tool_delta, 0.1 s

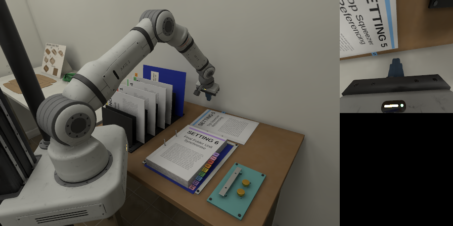R 173 527 1068, 15 89 44, -80 -15 58, 0. Base. Camera 609, -4 49 87, 100 8 0

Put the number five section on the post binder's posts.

R511524536494504507500 B500500500
